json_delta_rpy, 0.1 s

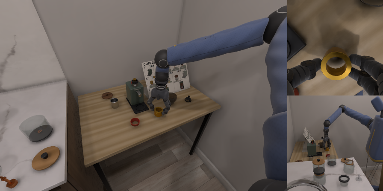R 688 -305 53, 0 1 -100, -57 -82 0, 51, tips 0 -37 176, 15 37 178, -15 36 178. Base. Head -17 37. Camera 140 -32 635, 76 -23 -61, -30 -96 0

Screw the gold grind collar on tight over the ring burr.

{"arm": {"position": {"x": 5.0, "y": 4.3, "z": 17.3}, "rotation": {"roll": 0.0, "pitch": 0.0, "yaw": 2.0}, "grip": 0.23}}
